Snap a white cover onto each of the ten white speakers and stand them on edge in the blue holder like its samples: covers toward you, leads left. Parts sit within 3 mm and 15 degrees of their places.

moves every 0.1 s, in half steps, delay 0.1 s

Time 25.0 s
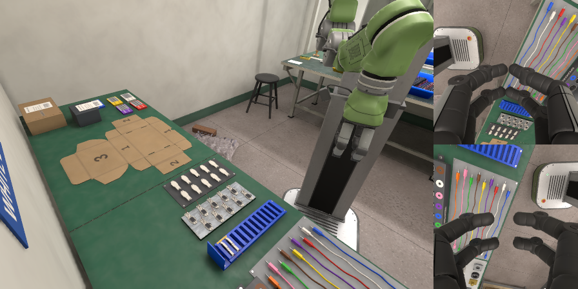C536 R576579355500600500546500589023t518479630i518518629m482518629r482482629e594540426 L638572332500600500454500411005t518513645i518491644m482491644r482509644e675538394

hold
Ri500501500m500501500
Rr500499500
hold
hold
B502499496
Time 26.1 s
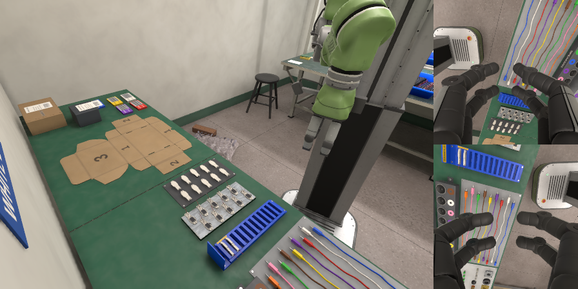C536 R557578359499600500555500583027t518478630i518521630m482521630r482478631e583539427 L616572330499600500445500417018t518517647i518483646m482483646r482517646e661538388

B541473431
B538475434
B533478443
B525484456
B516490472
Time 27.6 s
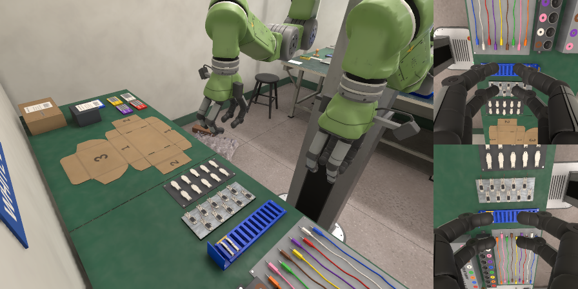C536 R506579378500600500575500566027t518478630i518521630m482521630r482478631e550539438 L556572334500600500425500434018t518517647i518483646m482483646r482517646e614538378

hold
R502502502 L502502500
R500512502e496512498 L500512502e496512498
R498524502e498524498 L500522502e498524498
R500534502e498534498 L500534502e498536498
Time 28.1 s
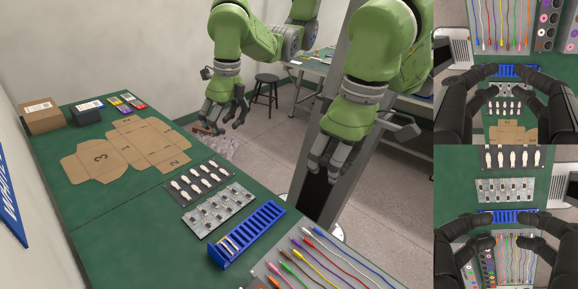C536 R507581378500600500575500566027t518478630i518521630m482521630r482478631e550540438 L557574334500600500425500434018t518517647i518483646m482483646r482517646e614539378

R502544502e498544498 L502544502e498544498
R504552502e498552498 L502552502e498554498
R504552501e498550498 L502550502e498552498
R502544500e498546498 L502544502e498546498
R502540502e498542498 L502542502e498542498
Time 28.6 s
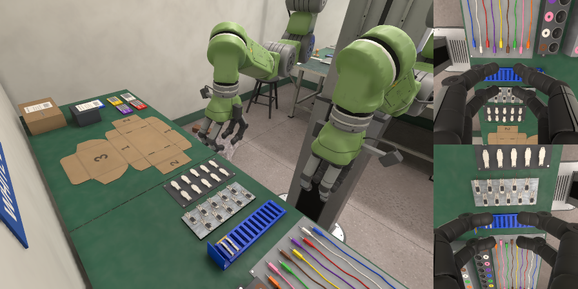C536 R507593378500600501575500566027t518478630i518521630m482521630r482478631e550551438 L557587334500600500425500434018t518517647i518483646m482483646r482517646e614551378

R499538504e498540498 L502538502e498540498
R502538502e498540498 L502538502e498540498
R502540502e498542498 L502540502e498542498
R502540502e498540498 L502540502e498542498
R502538502e498540498 L502538500e498540498
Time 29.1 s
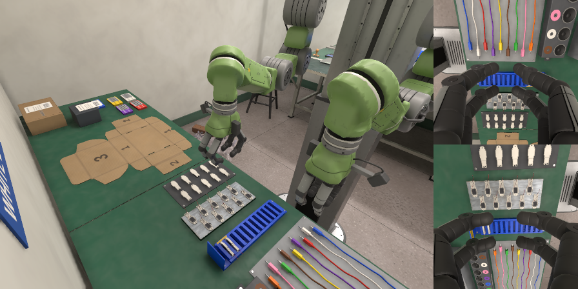C536 R507604378500600500575500566027t518478630i518521630m482521630r482478631e550563438 L557598334500600500425500434018t518517647i518483646m482483646r482517646e614562378

R502538502e498540498 L502540500e498540498
R502540502e498540498 L502540502e498542498
R502538500e498540498 L502536502e498540498
R502538502e498540498 L502536502e498538498
R500534502e498538498 L502536502e498538498
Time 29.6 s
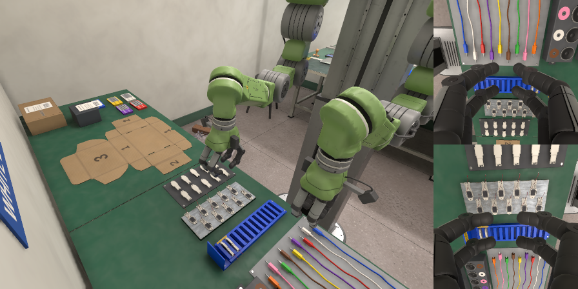C536 R507615378500600500575500566027t518478630i518521630m482521630r482478631e550573438 L557608334500600500425500434018t518517647i518483646m482483646r482517646e614573378

R500536502e498538498 L502538502e498540498
R502534500e498536498 L500534502e496536498
R502528502e497532496 L500526500e496530498
R502514502e497520496 L502514502e498518498
Re498506498
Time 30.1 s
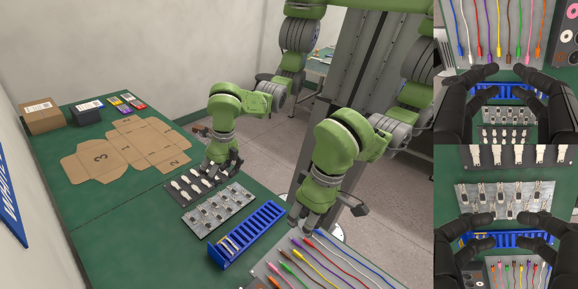C536 R507624378500600500575500566027t518478630i518521630m482521630r482478631e550583438 L557617334500600500425500434018t518517647i518483646m482483646r482517646e613582378

L502498502
hold
Re496502498 Le498502498
hold
R485504510
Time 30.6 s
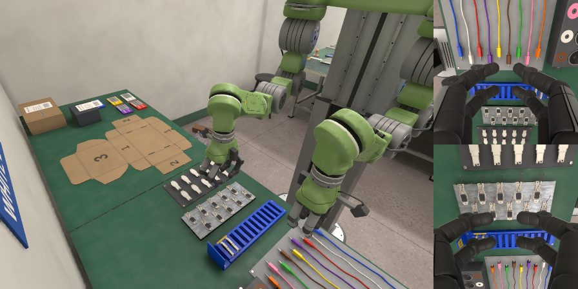C536 R507624378500600500575500566027t518478630i518521630m482521630r482478631e550584438 L557617334500600500425500434018t518517647i518483646m482483646r482517646e613583378

R458512527e485498510
R432522546e474500517
R411534561e463508517
R401542566
R397544565
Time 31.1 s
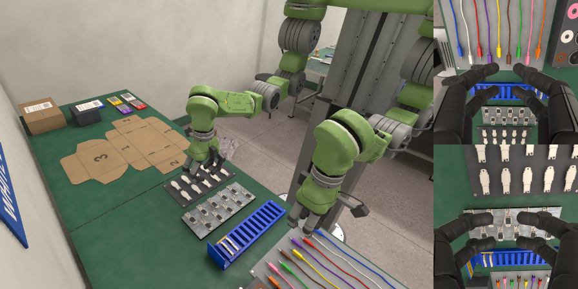C536 R491630388500600501575499566027t518478630i518521630m482521630r482478631e545584441 L557617334500600500425500434018t518517647i518483646m482483646r482517646e613583378

R399546565500498502500
R401552566
R416550556
R440546541
R467532524
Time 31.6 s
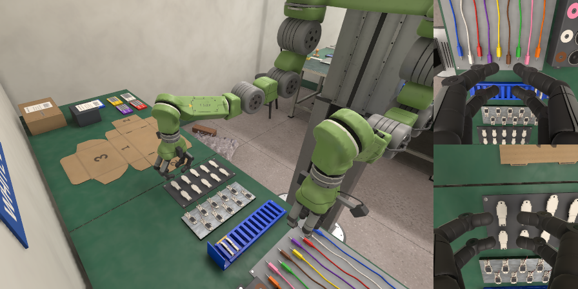C536 R466643403501600501575499566027t518478630i518521630m482521630r482478631e531587444 L556617334500600500425500434018t518517647i518483646m482483646r482517646e614583378

R487514508
hold
R504498501
hold
R502512500498500500500
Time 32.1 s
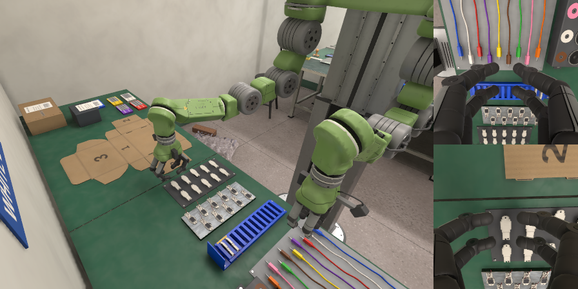C536 R463646405500600500575500566027t518478630i518521630m482521630r482478631e529588445 L557617334500600500425500434018t518517647i518483646m482483646r482517646e614583378

R502532500
R502542500
R502538500500498502500
R504526499
R504514501
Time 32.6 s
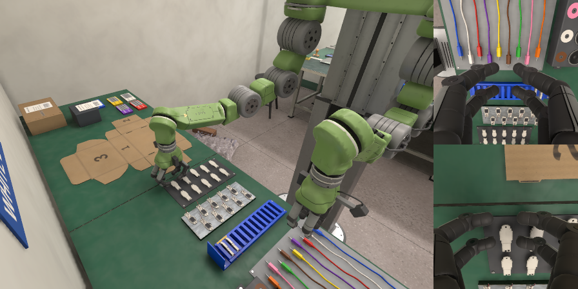C536 R463655405500600500574500567027t518478630i518521630m482521630r482478631e529591445 L556617334500600500425500434018t518517647i518483646m482483646r482517646e614583378

R502506500t500506500i500495500m500495500r500505500
hold
Ri500495500m500495500r500505500
Rt500503500i500496500m500496500r500504500
Rt500499499i500497499m500497499r500503499
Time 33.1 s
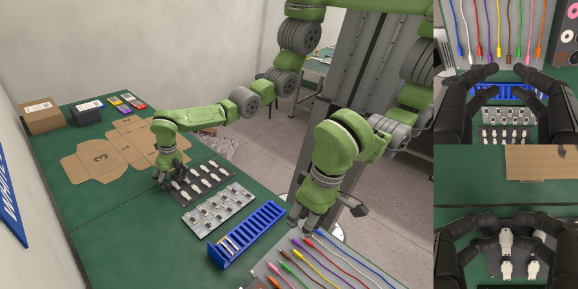C536 R463656405500600500574501567016t518484630i518516630m482516630r482483631e529592445 L557617334500600500425500434018t518517647i518483646m482483646r482517646e614583378

Rt500505496i500489494m500489494r500511494
Rt500499500i500499500m500499500r500501500
Rt500504499i500493497m500491496r500509496
Rt500507497i500490495m500485491r500516491
Rt500500501i500504502m500500501r500501500
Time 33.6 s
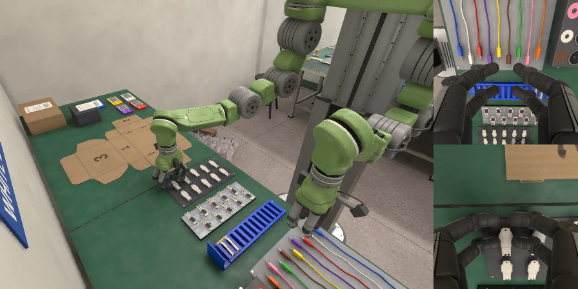C536 R463656405500600500574501567006t518487629i518509628m482515630r482485630e529592445 L557617334500600500425500434018t518517647i518483646m482483646r482517646e614583378

hold
hold
R504496502m500499500
R504490502t500499501
R504478497500512500500
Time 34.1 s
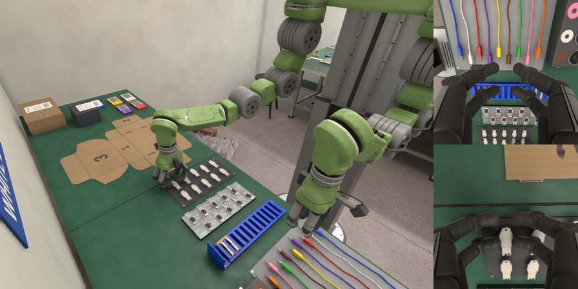C536 R463656405500600500574501567012t518486630i518514630m482515631r482485631e529592445 L557617334500600500425500434018t518517647i518483646m482483646r482517646e614583378

R508462487500532500500m500499499r500501500
R515456476500554500500
R521460464500576500500
R524470459500590498500
R524476457500594498500
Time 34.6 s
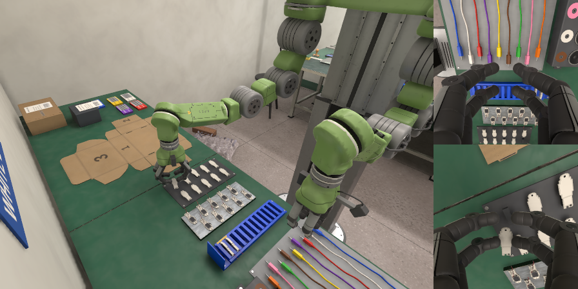C536 R466647399499600500596501527013t518485631i518514630m482515631r482485631e530591443 L557617334500600500425500434018t518517647i518483646m482483646r482517646e614583378

R524480457498594498500
R526482457498594500500
R526484459500596500500
R524484459500596500500
R524486457500596498500r500502499
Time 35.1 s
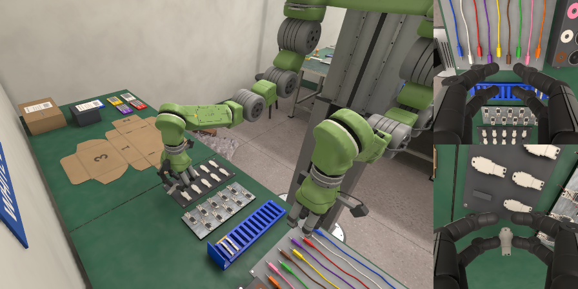C536 R472642387500600500583500444013t518485631i518514630m482515631r482485631e531591437 L557617334500600500425500434018t518517647i518483646m482483646r482517646e614583378

R524488457498596500500
R526490457498596500500m500498499
R524490459500594500500
R524490459500594498500
R526492459498596500500
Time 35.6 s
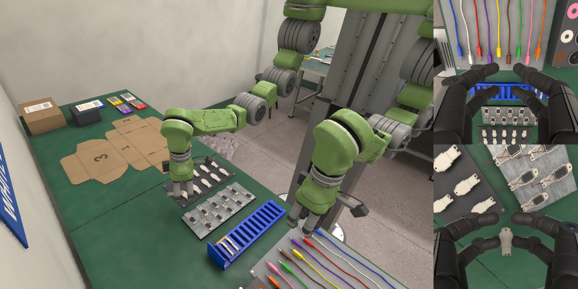C536 R478640376500600500511500401013t518485631i518514630m482515631r482485631e532591431 L557617334500600500425500434018t518517647i518483646m482483646r482517646e614583378

R525494461498596500500
R524496459498596500500
R521498462500584500500r500502499
R518500472500566500500
R510500483498542500500
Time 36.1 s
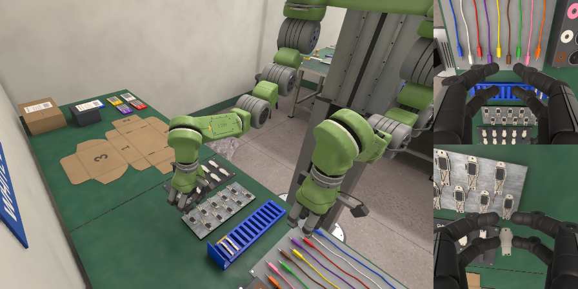C536 R484639365500600500435500424013t518485631i518514630m482515631r482485631e533590424 L557617334500600500425500434018t518517647i518483646m482483646r482517646e614583378

R505500495498520500500
Rm500497499
hold
R502498502
Rr500503499
hold
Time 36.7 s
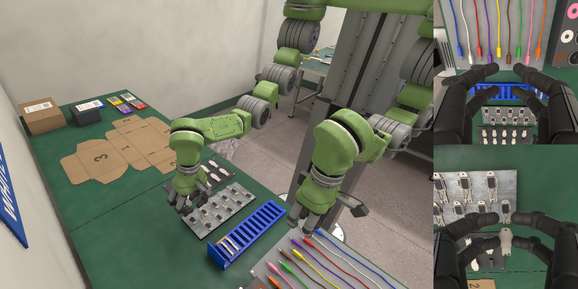C536 R485639363500600500425500434013t518485631i518514630m482515631r482485631e533590423 L557617334500600500425500434018t518517647i518483646m482483646r482517646e614583378

R504498502
R503496504
Rm500497498
Rr500503498
hold
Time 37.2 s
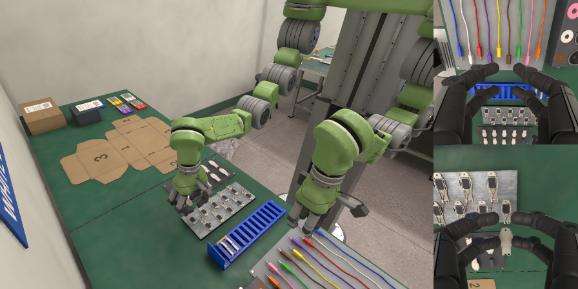C536 R485639364500600499425500434013t518485631i518514630m482515631r482485631e534590423 L557617334500600500425500434018t518517647i518483646m482483646r482517646e614583378

hold
R507514495500498500500
R512528487500496500500
R516542484500494500500
R516550486500494500500
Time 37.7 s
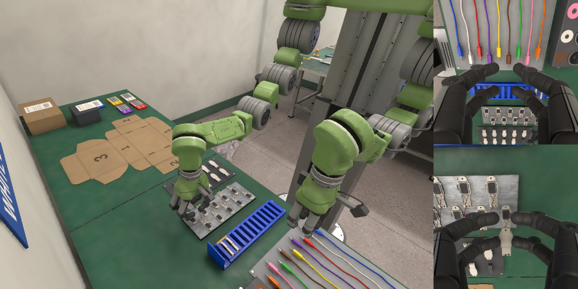C536 R486643362500600500426500432013t518485631i518514630m482515631r482485631e534591422 L557617334500600500425500434018t518517647i518483646m482483646r482517646e614583378

R511546489
R507534495m500496498r500504498
R502522500
R502512502
R501506504
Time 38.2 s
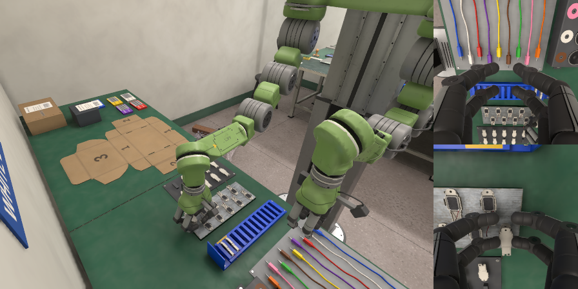C536 R488653359500600500428500431013t518485631i518514630m482515631r482485631e535592421 L557617334500600500425500434018t518517647i518483646m482483646r482517646e614583378

R502504502
hold
Rt500497500i500503500m500499498r500501498
Rt500494500i500506501m500503499r500497499
R502496502t500495500m500504499r500496499
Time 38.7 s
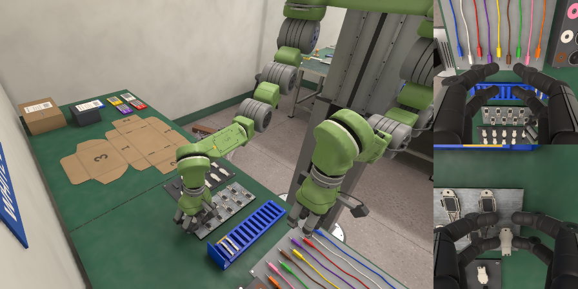C536 R488654359500600500428500431018t518482631i518516630m482515630r482485630e535592421 L557617334500600500425500434018t518517647i518483646m482483646r482517646e614583378

Ri500504500m500505500r500495500
Rm500504501r500496501
hold
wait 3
R502496502
hold
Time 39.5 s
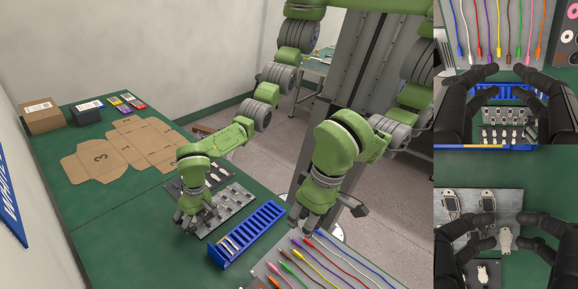C536 R488654359500600500428500431025t518480631i518520630m482520630r482480630e535592421 L557617334500600500425500434018t518517647i518483646m482483646r482517646e614583378

R502492502
R501488504
hold
hold
hold
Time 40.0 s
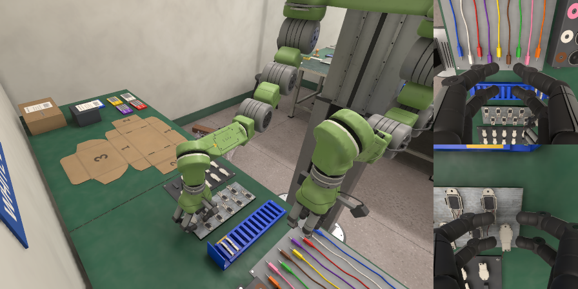C536 R489652360500600500428500431025t518480631i518520630m482520630r482480630e535592421 L557617334500600500425500434018t518517647i518483646m482483646r482517646e614583378

hold
R491498511505498505500t500504500i500497500m500498500r500503500
R481498520511498509500t500507500i500495500m500495500r500505500
R479498525511500511500t500506500
R481498526511500511500i500495500m500495500r500505500
R481498526513500512500t500502500i500495500m500495500r500505500
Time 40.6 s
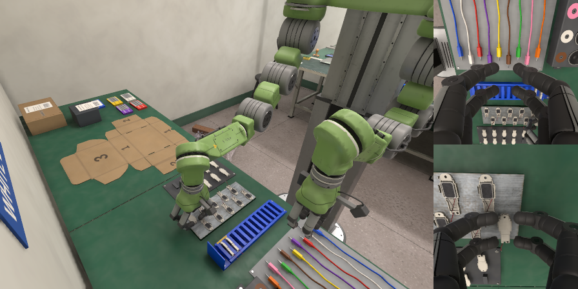C536 R485652363495600505428500430015t518485631i518517630m482517630r482483630e535592421 L557617334500600500425500434018t518517647i518483646m482483646r482517646e614583378

R481498524511500511500t500502500i500495500m500495500r500505500
R488498515507500507500t500503500i500495500m500495500r500505500
Rt500503500i500495500m500495500r500505500
R502504502t500504500i500495500m500495500r500505500
R502510502t500504500i500495500m500495500r500505500
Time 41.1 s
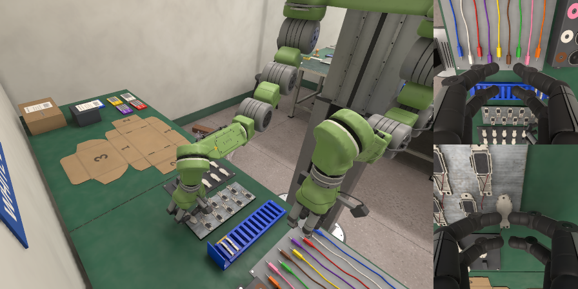C536 R481652367488598513428500430005t518489631i518510631m482510630r482490631e535592421 L557617334500600500425500434018t518517647i518483646m482483646r482517646e614583378

R503518504t500504500i500496500m500495500r500504500
R505526505t500504500i500497500r500503500
R507536507t500501499i500495498m500495497r500506497
R507544511t500508495i500485491m500484488r500517488
R507544511t500514491i500476483m500475479r500525479
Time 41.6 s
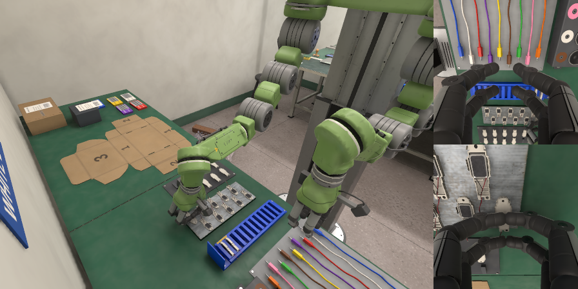C536 R481654367487599511428499430000t518494629i518506629m482506631r482494632e535592421 L557617334500600500425500434018t518517647i518483646m482483646r482517646e614583378

R504538513t500516490i500474481m500473476r500527476
R505522511t500515492i500475483m500474478r500526477
R503504508r500526478
R503490506
R501476508504494501500i500475482m500475479
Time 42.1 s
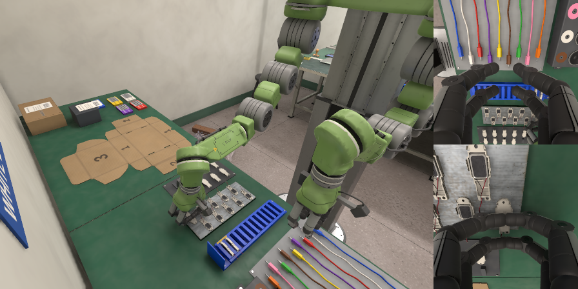C536 R481655367489599511428500430000t518495627i518505628m482505630r482495630e535592421 L557618334500600500425500434018t518517647i518483646m482483646r482517646e613583378

R497460524504462497500t500508494i500484488m500483486r500517486
R495454542505426491500t500495499i500502497m500501496r500499496
R495466552506408487500t500485502i500516501m500515501r500485500
R491478553508402485500t500485503i500517502m500516502r500484502
R489486553508400487500r500486503
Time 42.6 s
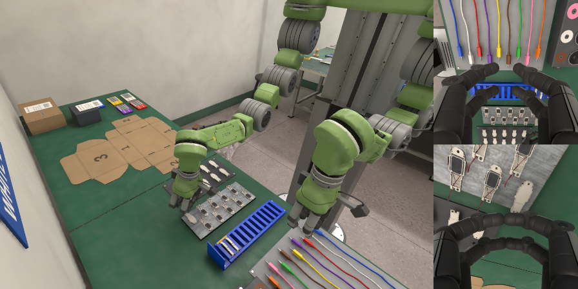C536 R480647374489599510465505406001t518489628i518507628m482508628r482492628e536595426 L557617334500600500425500434018t518517647i518483646m482483646r482517646e614583378

R489488551506400487500
R491490553506400489500
R491492553506400489500r500499500
R491494553505400491500
R491494551503400490500
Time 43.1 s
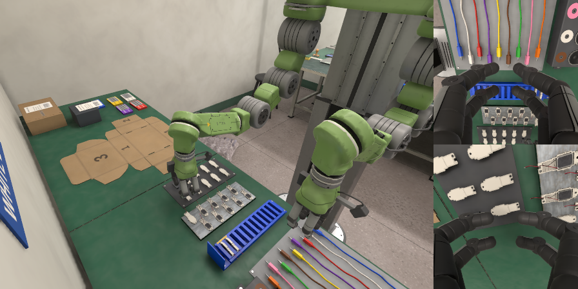C536 R476644387493600507553510416026t518478631i518521631m482521631r482479631e536597436 L557617334500600500425500434018t518517647i518483646m482483646r482517646e614583378

R491496551503400490500
R491498551501398490500
R489500551501398492500
R491500551501400494500
R491502551499400496500
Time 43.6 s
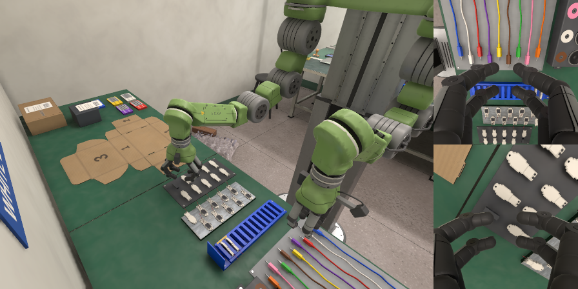C536 R474643401497600503600504492026t518478631i518521631m482521631r482479631e536596444 L557617334500600500425500434018t518517647i518483646m482483646r482517646e614583378

R491506551499402496500
R493510541499420496500
R496512530501444496500
R498508516500470498500
hold
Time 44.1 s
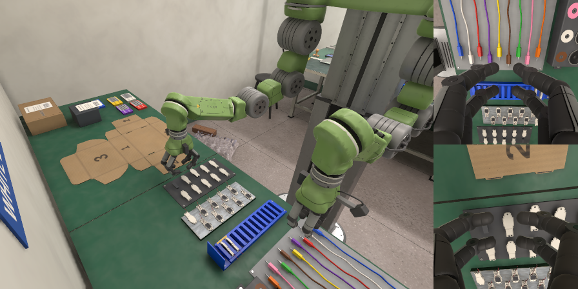C536 R471646412500600500578500563026t518478631i518521631m482521631r482478631e537595451 L557617334500600500425500434018t518517647i518483646m482483646r482517646e613583378

hold
hold
R504520501e504498501
R504542501500498502500e506508501
R504546499e504514501
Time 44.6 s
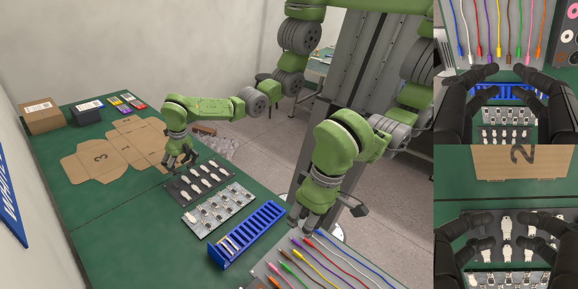C536 R471647413500600500575500567026t518478631i518521631m482521631r482478631e537595451 L557617334500600500425500434018t518517647i518483646m482483646r482517646e614583378

R504534499
R502520500
R502510502t500504500i500497500m500497500r500503500
Rt500506500i500495500m500495500r500505500
R502498500m500495500r500505500
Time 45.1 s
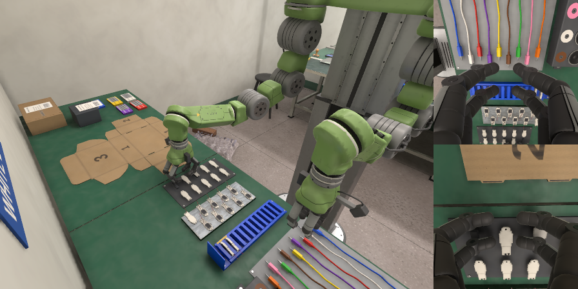C536 R471656412500600500574500567025t518479631i518521631m482521631r482479631e538597452 L557617334500600500425500434018t518517647i518483646m482483646r482517646e613583378

Rt500504500i500495500m500496500r500505500
Rt500500498i500497498m500497498r500504498
Rt500506496i500489494m500488494r500512494
Rt500499500i500499500m500498500r500502500
Rt500504499i500493498m500491496r500509496
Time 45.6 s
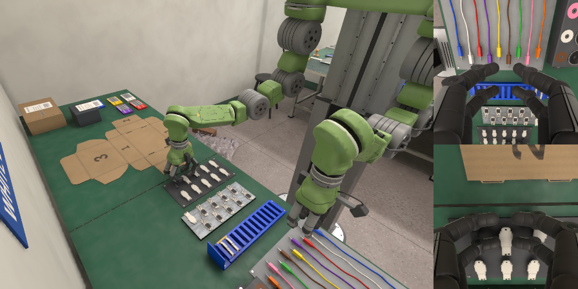C536 R471656412499600500574500567011t518485629i518513629m482515630r482485630e538597452 L557617334500600500425500434018t518517647i518483646m482483646r482517646e613583378

Rt500506497i500490495m500484491r500516491
Rt500499501i500504502m500499500r500501500
hold
hold
hold
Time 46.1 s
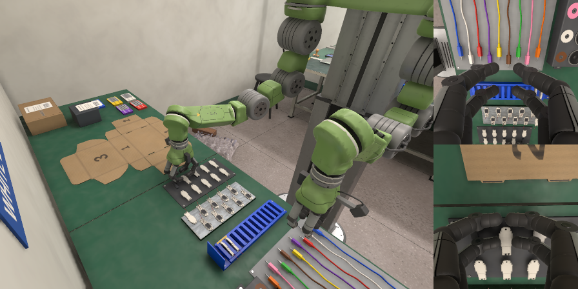C536 R471656412499600500574500567007t518487629i518510629m482515631r482485631e538597452 L557617334500600500425500434018t518517647i518483646m482483646r482517646e613583378

R502494500
R502486498500504500500
R507470491500522500500
R512458481500542500500
R518458470500566500500
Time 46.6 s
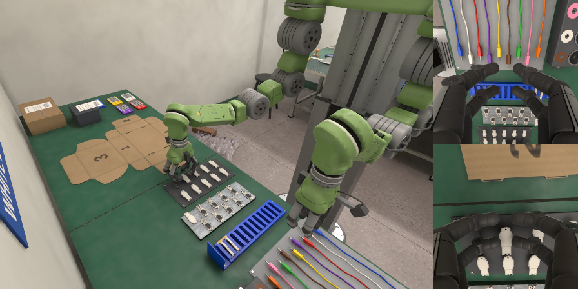C536 R472653411499600500578500562013t518486630i518514630m482515631r482485631e538597451 L557617334500600500425500434018t518517647i518483646m482483646r482517646e613583378

R523466463500584500500
R526474459500594500500
R524478457500596500500
R524482457498596500500
R524482457498594500500
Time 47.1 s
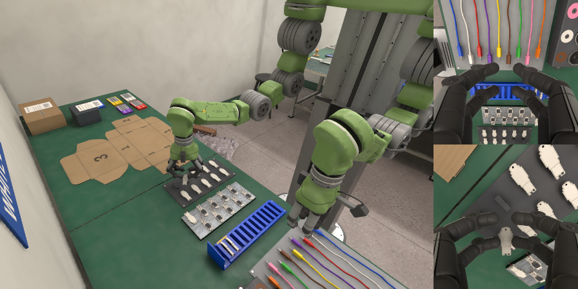C536 R477645402499600501600501493013t518486630i518514630m482515631r482485631e539596447 L557617334500600500425500434018t518517647i518483646m482483646r482517646e613583378

R526484459498594500500
R526486459498594500500m500498499r500502499
R526490459498596498500
R524490459500596500500
R524490459500596500500
